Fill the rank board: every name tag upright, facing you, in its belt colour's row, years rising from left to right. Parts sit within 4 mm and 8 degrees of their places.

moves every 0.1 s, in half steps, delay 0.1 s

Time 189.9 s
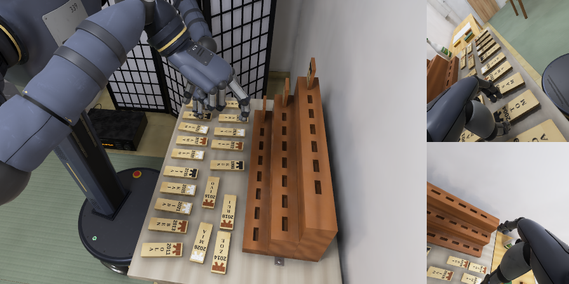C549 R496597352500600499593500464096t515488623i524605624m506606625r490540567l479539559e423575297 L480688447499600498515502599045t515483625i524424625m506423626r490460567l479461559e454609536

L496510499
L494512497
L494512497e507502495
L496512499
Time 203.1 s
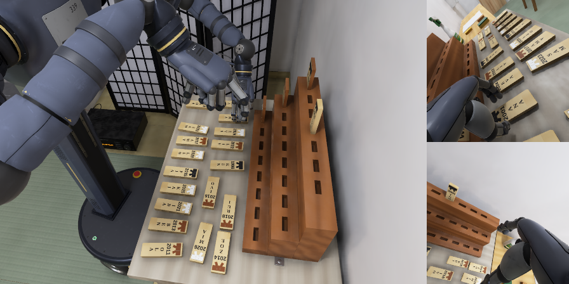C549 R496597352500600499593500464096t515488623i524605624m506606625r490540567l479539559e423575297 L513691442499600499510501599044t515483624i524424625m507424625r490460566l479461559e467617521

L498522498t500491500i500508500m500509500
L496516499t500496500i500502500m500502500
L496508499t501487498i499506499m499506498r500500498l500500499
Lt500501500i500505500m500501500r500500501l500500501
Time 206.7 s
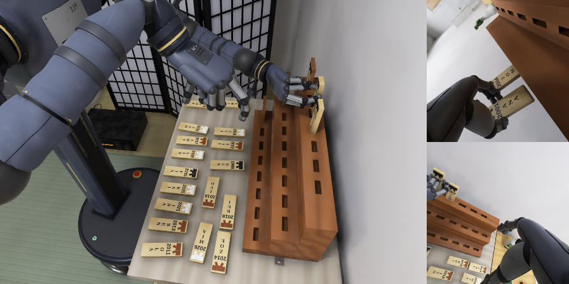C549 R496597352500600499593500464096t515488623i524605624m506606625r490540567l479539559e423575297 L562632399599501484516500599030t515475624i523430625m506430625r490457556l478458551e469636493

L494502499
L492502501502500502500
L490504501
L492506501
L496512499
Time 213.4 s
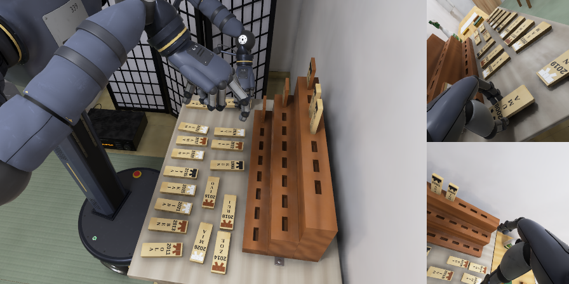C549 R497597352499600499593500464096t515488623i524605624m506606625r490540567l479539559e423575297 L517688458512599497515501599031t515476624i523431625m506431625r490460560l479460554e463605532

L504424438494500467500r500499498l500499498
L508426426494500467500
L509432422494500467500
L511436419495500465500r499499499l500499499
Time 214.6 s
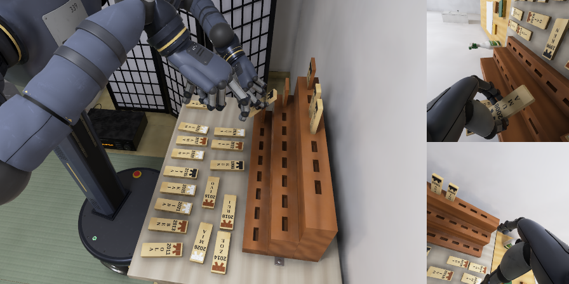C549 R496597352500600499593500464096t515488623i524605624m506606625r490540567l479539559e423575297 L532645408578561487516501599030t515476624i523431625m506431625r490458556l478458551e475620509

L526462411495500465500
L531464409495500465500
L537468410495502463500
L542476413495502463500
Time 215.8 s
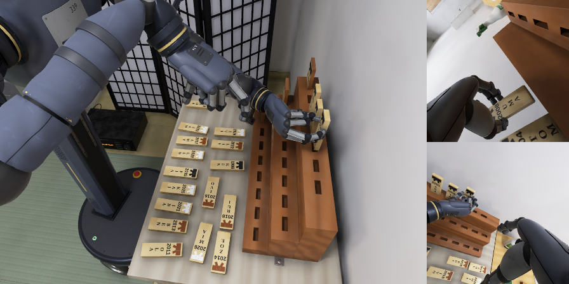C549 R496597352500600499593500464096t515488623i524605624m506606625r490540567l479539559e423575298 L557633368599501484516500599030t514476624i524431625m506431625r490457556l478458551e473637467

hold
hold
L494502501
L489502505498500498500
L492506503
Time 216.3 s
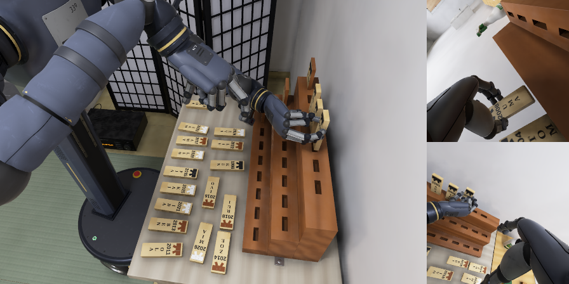C549 R496597352500600499593500464096t515488623i524605624m506606625r490540567l479539559e423575297 L557633369599500484516500599030t514476624i524431625m506431625r490457555l478458551e472638468

L494510499
L496512499
L496512497
L496512497
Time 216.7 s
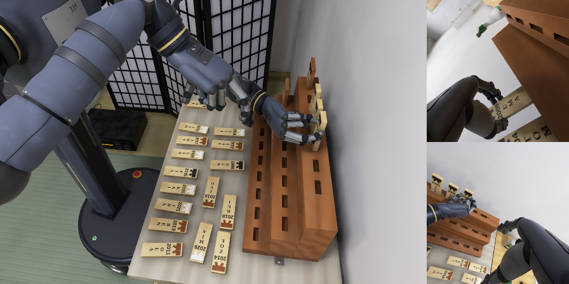C549 R496597352500600499593500464096t515488623i524605624m506606625r490540567l479539559e423575297 L556635369599500484516500599030t514476624i524431625m506431625r490457555l478458551e470640467

L496512499500500500500
L498512502
L496512499
L496512497
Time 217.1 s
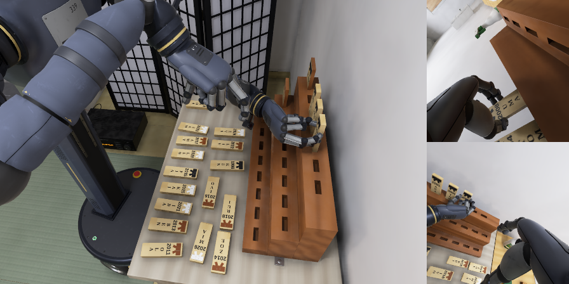C549 R496597352500600499593500464096t515488623i524605624m506606625r490540567l479539559e423575297 L556638369599500484516501599030t514476624i524431625m506431625r490457555l478458551e468641466

L496510499
hold
hold
hold
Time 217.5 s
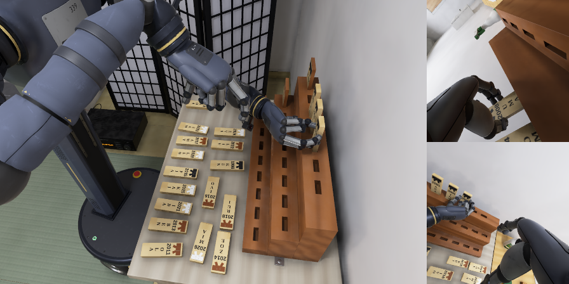C549 R496597352500600499593500464096t515488623i524605624m506606625r490540567l479539559e423575298 L556638369599500484516501599030t514476624i524431625m506431625r490457555l478458551e467641466

L498502498t502481495i499509498m500509497
Lt500497500i500502500m500502500
Lt500501500i500499500m500499500
L496500499t500502500i500497500m500498500
Lt500503500i500496500m500496500
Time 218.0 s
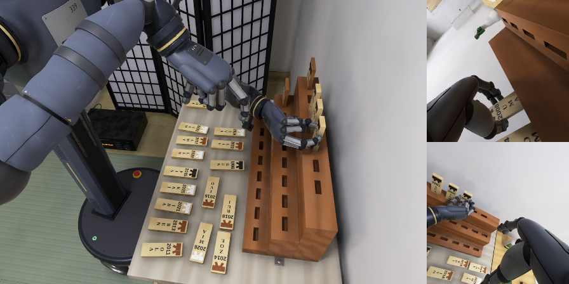C549 R496597352500600499593500464096t515488623i524605624m506606625r490540567l479539559e423575298 L556639369599500484516501599034t513478624i524430625m506430626r490457555l478458551e468641466

L494500499t501505500i500494500m500494500r500501501l500501501
L488498500501500506500i500496500r500501502l501503503
L479496503502500514500t501502500r500501505l500501504
L467498506503498523500r500501504l501502504
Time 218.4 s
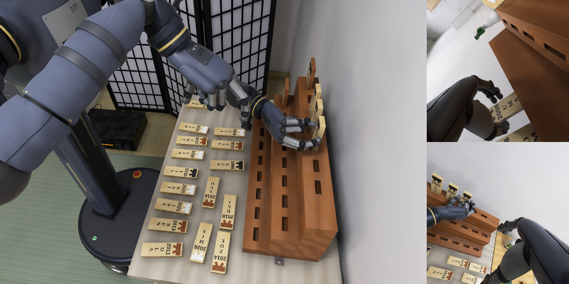C549 R496597352500600499593500464096t515488623i524605624m506606625r490540567l479539559e423575298 L555638369599504484516501599044t514483624i524424625m506424626r490458557l478460552e470639469

L454508510504498533500r500501506l501501506
L445514515503500537500r500501505
L441522518505500537500m500501500r500501505
L441528518507498537500r500500502
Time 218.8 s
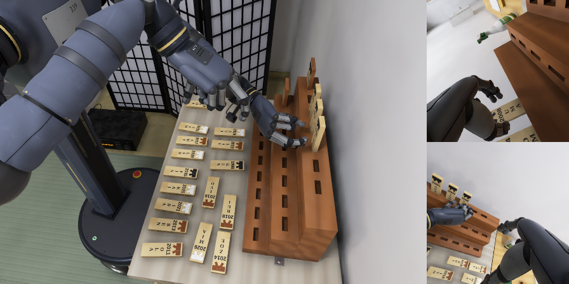C549 R496597352500600499593500464096t515488623i524605624m506606625r490540567l479539559e423575297 L545641372595528485515502599044t514483624i524424625m506423626r490460564l479461559e474635476

L443532518507498539500r500500501
L445534517505498539500
L449536517505498537500
L451540518505500537500
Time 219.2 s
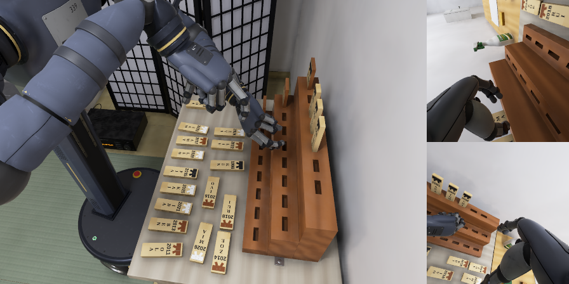C549 R496597352500600499593500464096t515488623i524605624m506606625r490540567l479539559e423575297 L533649376583555488513503599044t514483624i524424625m506424626r490460566l479461559e475634481

L453542520505500539500
L453542518505498539500
L455544518505498537500
L457546516505498537500
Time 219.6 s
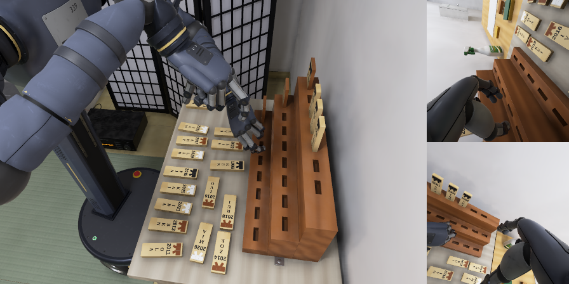C549 R496597352500600499593500464096t515488623i524605624m506606625r490540567l479539559e423575297 L522659381564577490511503599044t514483624i524424625m506424626r490460566l479461559e474634484

L459546517505498537500e505488519
L463548517505500539500e506490517
L467552518505500539500e502496512
L468556514505498537500
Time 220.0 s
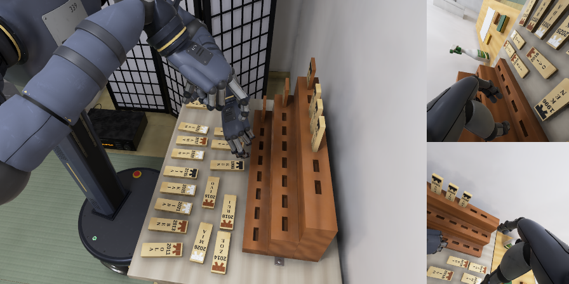C549 R496597352500600499593500464096t515488623i524605624m506606625r490540567l479539559e423575297 L513671385539592493509503600044t514483624i524424625m506424626r490460566l479461559e474633486

L470556512505498537500
L477554509505500537500
L485548506505500535500
L494534503504498529500
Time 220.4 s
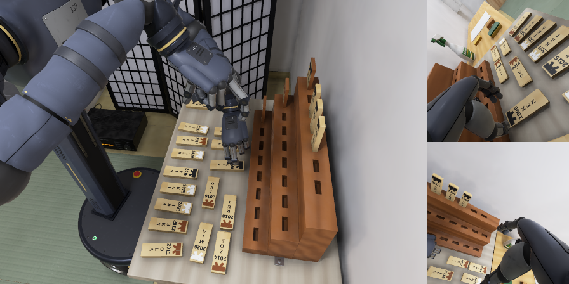C549 R496597352500600499593500464096t515488623i524605624m506606625r490540567l479539559e423575298 L506684388508600498508502600044t514483624i524424625m506424626r490460566l479461559e474634484

L496520499504498519500
L496510499501500508500
L498504500500500502500
hold
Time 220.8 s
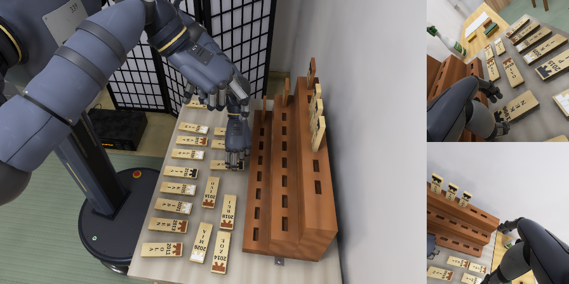C549 R496597352500600499593500464096t515488623i524605624m506606625r490540567l479539559e423575298 L506687388499600498507502600044t514483624i524424625m506424626r490460566l479461559e474634483

L496500499
L496502499
L496518499
L496532497500502500500
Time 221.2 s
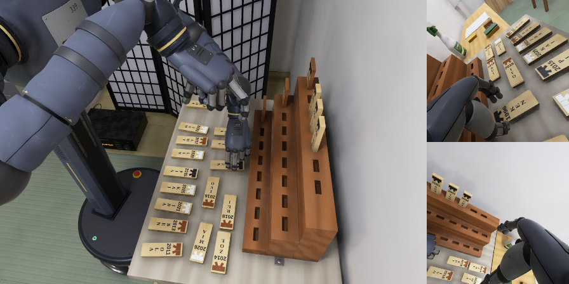C549 R496597352500600499593500464096t515488623i524605624m506606625r490540567l479539559e423575298 L506688388499600498507502600044t514483624i524424625m506424626r490460566l479461559e474635482

L494532497
L496526499t501495500i500504500m500505500
L496520499t501488500i500511500m500511500
L496514499t501492499i500504500m500504499
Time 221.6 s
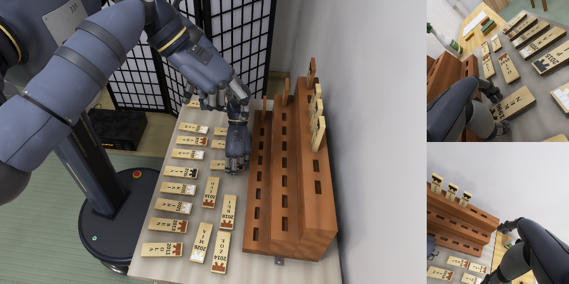C549 R496597352500600499593500464096t515488623i524605624m506606625r490540567l479539559e423575298 L506694388499600498508502600035t515478625i524428626m506429626r490460566l479461559e472636481

Lt500501500i500502500m500502500
Lt501489498i499505499m500506498r500500499
Lt502478494i498512497m500512496r500500497l500500498
Lt503468489i498516495m500516494
L498502500500500498500r500500497l501500497
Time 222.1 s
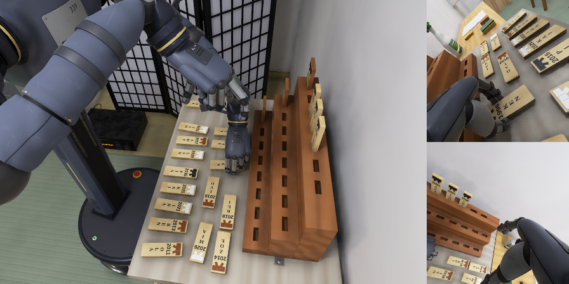C549 R496597352500600499593500464096t515488623i524605624m506606625r490540567l479539559e423575298 L506695388499600498508502600031t515477624i523431625m506431625r490460564l479461558e472637481

L498494500501500494500t503468489i499515496m499516494r500500497
L498480500500500486500t502469489l501499498
L499460504497502475500r500500497l500500498
L505444509496502467500
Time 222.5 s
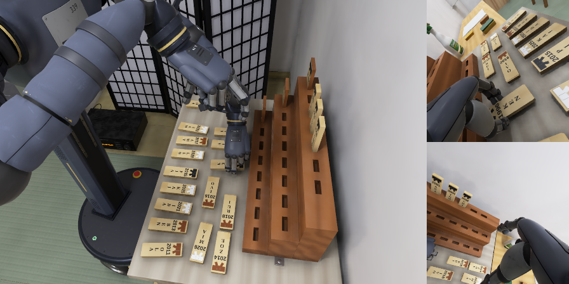C549 R496597352500600499593500464096t515488623i524605624m506606625r490540567l479539559e423575298 L507692388507600498508501600030t515476624i524431625m506431625r490460561l479460555e472636484

L516434516495502465500r500499497l500500498
L524430519495502463500
L530428520495502463500
L533430521497502463500r499499498l500499498
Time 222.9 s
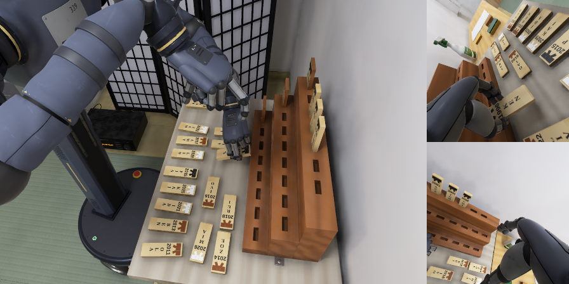C549 R496597352500600499593500464096t515488623i524605624m506606625r490540567l479539559e423575298 L512676392534594494510503599030t515476624i524431625m506431625r491459558l479460553e473633493

L535434523497502463500
L537436525495502461500
L541438526495502461500
L543440526497502463500t503469489i498516495r500498499l500499499
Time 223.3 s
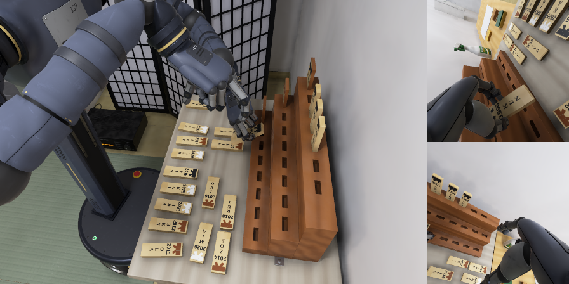C549 R496597352500600499593500464096t515488623i524605624m506606625r490540567l479539559e423575297 L522661398559580491512502599030t515476624i524431625m506431625r490458556l478459551e473629501

L545442526497502463500
L547444527495502463500
L549448527495502461500
L551448525495502461500
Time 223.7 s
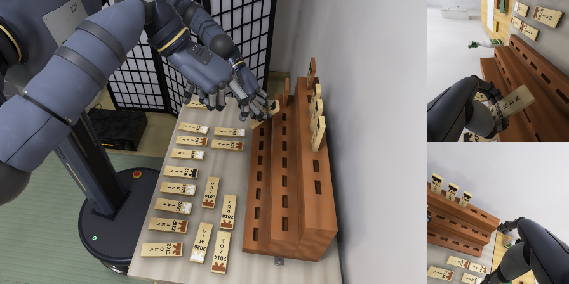C549 R496597352500600499593500464096t515488623i524605624m506606625r490540567l479539559e423575297 L534647404579560488514502599030t515476624i524431625m506431625r490457555l478459551e472625507

L553452525497502463500
L557456526497502463500
L563462525495502461500
L565468523495502461500
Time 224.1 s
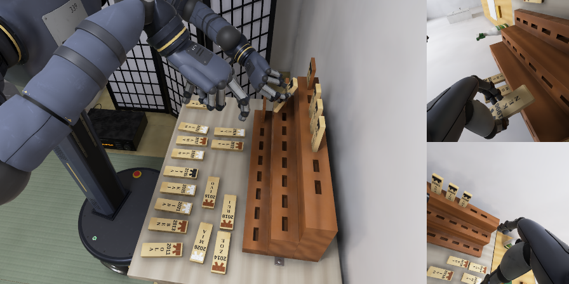C549 R496597352500600499593500464096t515488623i524605624m506606625r490540567l479539559e423575297 L548635410593534485516500599030t515476624i524431625m506431625r490457555l478459550e471623511

L562482517495502463500
L555496510495502465500
L538508503498502471500
L520512499499500480500
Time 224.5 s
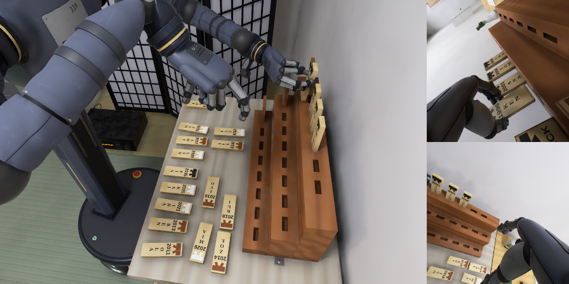C549 R496597352500600499593500464096t515488623i524605624m506606625r490540567l479539559e423575297 L562631414598508483517499599030t515476624i524431625m506431625r490457555l478459550e469627508

L504510499499500490500
hold
L496500499
hold
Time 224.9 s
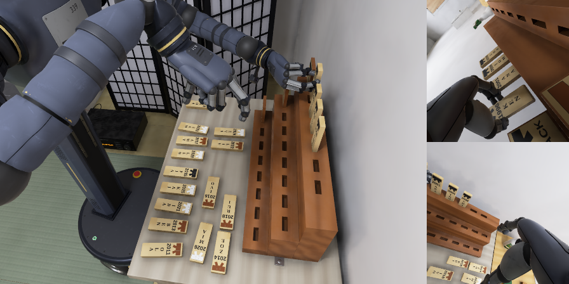C549 R496597352500600499593500464096t515488623i524605624m506606625r490540567l479539559e423575297 L564632414598501483517498598030t515476624i524431625m506431625r490457555l478459550e468630506

hold
L492502499498498500500
L488502500
L490506499
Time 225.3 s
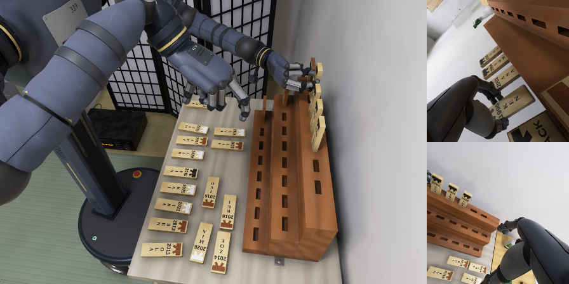C549 R496597352500600499593500464096t515488623i524605624m506606625r490540567l479539559e423575297 L564633415599501484516499599030t515476624i524431625m506431625r490457555l478459550e467631506

L494510499
L496512497
L496512497
L496512497
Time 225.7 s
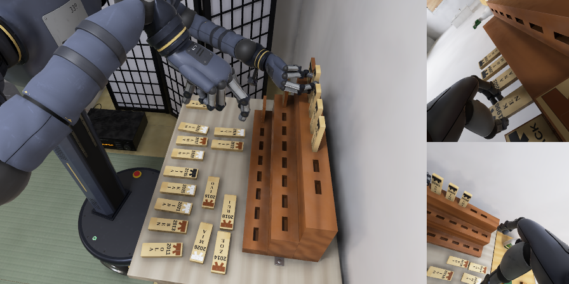C549 R496597352500600499593500464096t515488623i524605624m506606625r490540567l479539559e423575297 L564635415599501484516499599030t515476624i524431625m506431625r490457555l478459550e466632506

L494512499
L494510499
L496510497
L496512497
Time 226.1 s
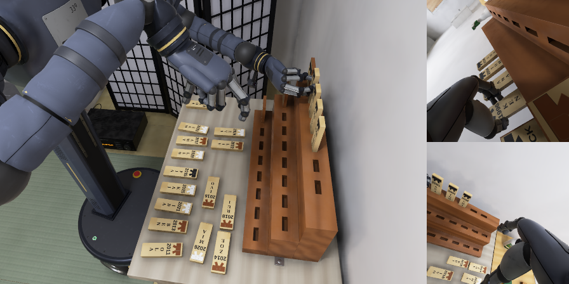C549 R496597352500600499593500464096t515488623i524605624m506606625r490540567l479539559e423575297 L564637415599501484516499599030t515476624i524431625m506431625r490457555l478459550e465634505

L496512497
hold
hold
L496504499500500500500
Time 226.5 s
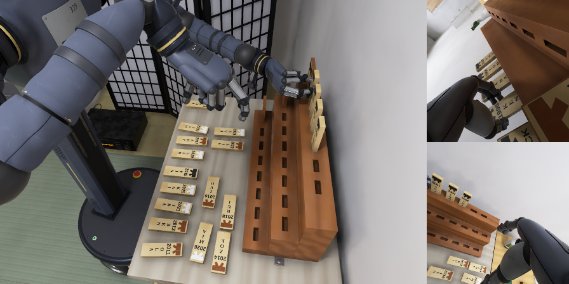C549 R496597352500600499593500464096t515488623i524605624m506606625r490540567l479539559e423575297 L563638415599501484516499599030t515476624i524431625m506431625r490457555l478459550e465634504

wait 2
L496502497t502481495i499510498m500510497
L496500497t500497500i500502500m500502500
Lt500501500i500499500m500499500
Lt500502500i500497500m500498500
L494500499t500502500i500496500m500496500
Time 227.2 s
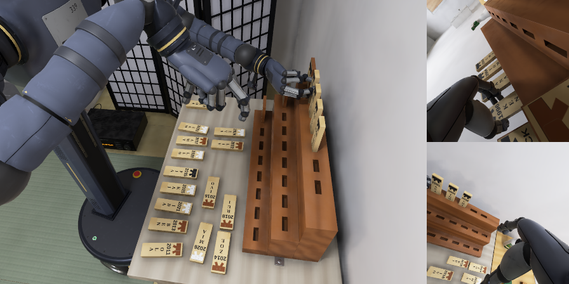C549 R496597352500600499593500464096t515488623i524605624m506606625r490540567l479539559e423575297 L564638415599501484516499599035t515479625i524429625m506429626r490457555l478459550e465634504

L490500499t500506500i500494500m500494500r500501501l500501501
L484498500501500504500t500505500i500496500r500501502l501503503
L475496503502500512500t500503500r500501505l500501504
L458496510503500523500r500503505l501501503
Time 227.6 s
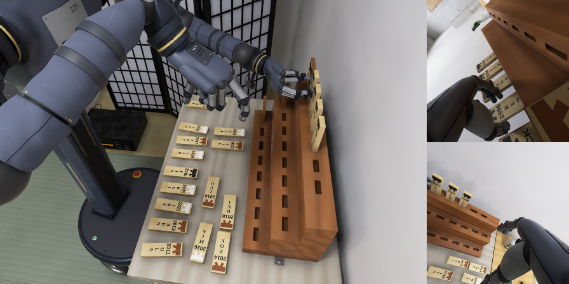C549 R496597352500600499593500464096t515488623i524605624m506606625r490540567l479539559e423575297 L561638415599505484516499599045t515483625i524424626m506424626r490458558l478461553e465633507

L443500520504500531500r500502506l501500506
L429508529506500533500r500501505
L423514534507502535500t500499500r500500504
L424520538507502535500
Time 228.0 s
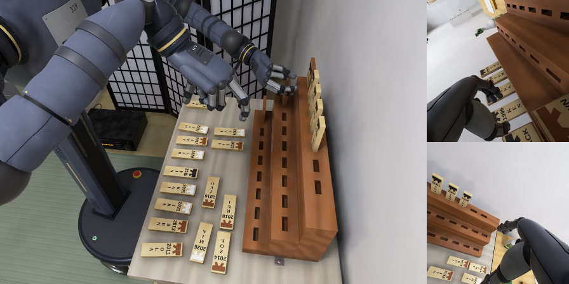C549 R496597352500600499593500464096t515488623i524605624m506606625r490540567l479539559e423575297 L547640421594530484517500599045t515483625i524424626m506423626r490460565l479461559e464622520

L428520541505500535500l500500501
L428526541505500537500r500500501
L430526541507500535500
L430528541507500535500
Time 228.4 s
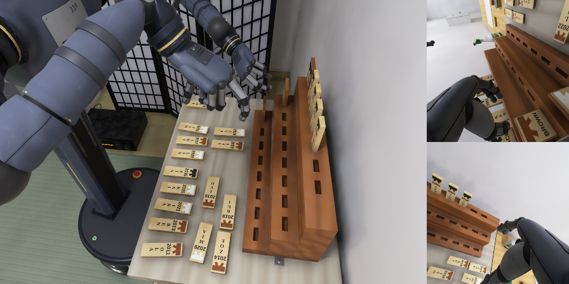C549 R496597352500600499593500464096t515488623i524605624m506606625r490540567l479539559e423575297 L531646431583555486517500599044t515483625i524424626m506423626r490460566l479461560e461609531

L432532541507502535500
L434534541505502535500
L436536542505500535500
L436538542507500537500
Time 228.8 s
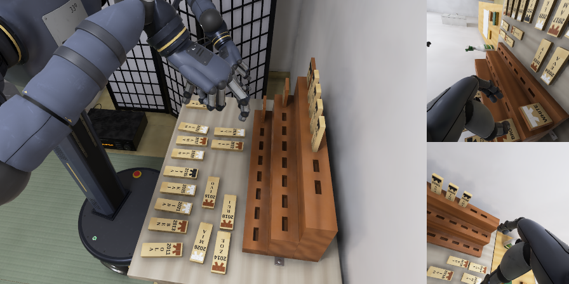C549 R496597352500600499593500464096t515488623i524605624m506606625r490540567l479539559e423575297 L516654441565575488517501598044t515483625i524424626m506423626r490460566l479461560e458597539

L436540540507500537500
L438542538505500535500
L440546538505500535500
L444550539507502535500
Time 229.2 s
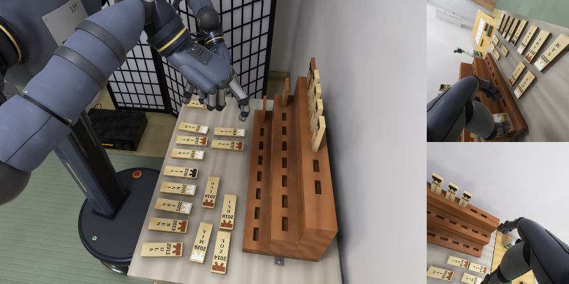C549 R496597352500600499593500464096t515488623i524605624m506606625r490540567l479539559e423575297 L503664450542590491517502599044t515483625i524424626m506423626r490460566l479461560e454590542

L446552537507502535500
L451558536507500535500
L455562532507500535500
L466562524507500535500
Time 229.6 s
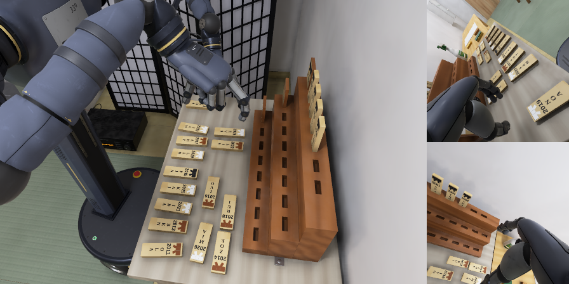C549 R496597352500600499593500464096t515488623i524605624m506606625r490540567l479539559e423575297 L492677459516599495518502598044t515483625i524424626m506423626r490460566l479461560e453590543

L478558515506500533500
L487542504504500527500
L494526499504500519500
L496512497503500508500
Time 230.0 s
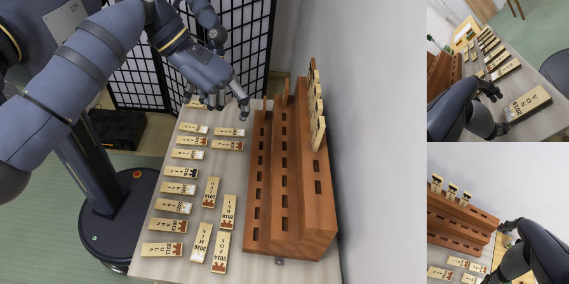C549 R497597352500600499593500464096t515488623i524605624m506606625r490540567l479539559e423575297 L488686461495600498517503598044t515483625i524424626m506423626r490460566l479461560e456598539

L496504499
hold
hold
L498516498
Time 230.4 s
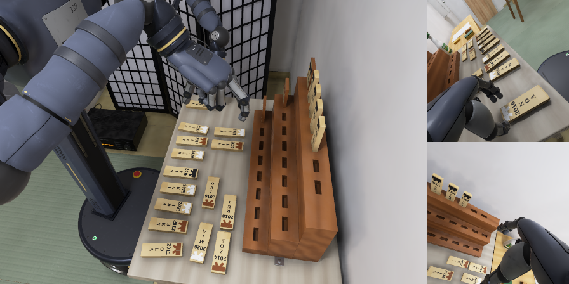C549 R496597352500600499593500464096t515488623i524605624m506606625r490540567l479539559e423575297 L488687462494600499517502598044t515483625i524424626m506423626r490460566l479461560e456598539

L498532498
L498534500
L496528499t500495500i499505500m500505500
L496520497t500491500i500509500m500509500
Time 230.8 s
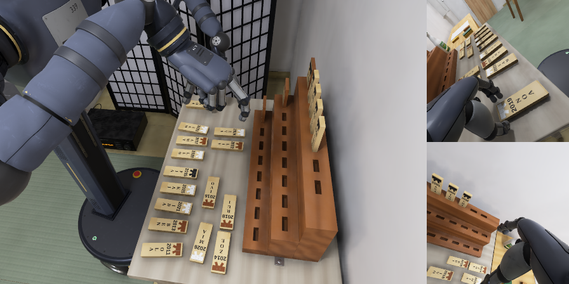C549 R496597352500600499593500464096t515488623i524605624m506606625r490540567l479539559e423575297 L488693462494600499517502598043t515482625i524425626m506424626r490460566l479461560e457602538

L496512497502498498500t501491498i499504499m500505498r500500499l500500499
L496506497t502481495i499509498m500509497r500500497l500500497
Lt503471490i498514496m499513495l501500497
Lt503471490i498516496m499514495r500500497
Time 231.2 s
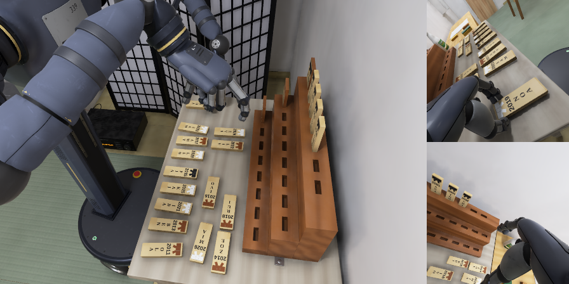C549 R496597352500600499593500464096t515488623i524605624m506606625r490540567l479539559e423575297 L488695462495600499516501599031t515475624i523430625m506430625r490460563l479461557e457603537

Lm499514495r500500497l501499498
Ll500500498
L496494497499500494500r500500497l500500498
L497486495498500486500r500500497l500500498
L501472492497500475500
